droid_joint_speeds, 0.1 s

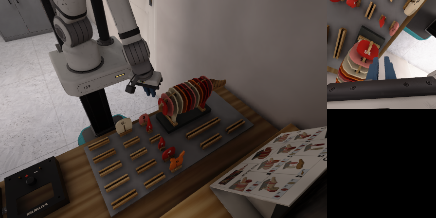R joints -17 20 137 36 28 38, 377 162 982, -9 26 -96, -81 -58 -8, 12. Torso joints 591. Base. Camera 853 -107 1495, -55 38 -74, 55 84 3

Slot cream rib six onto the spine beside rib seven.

[0.68, 0.07, 0.27, 0.57, -0.06, -0.59, 0.89, 0.000, 0.000, 0.000, 0.00]
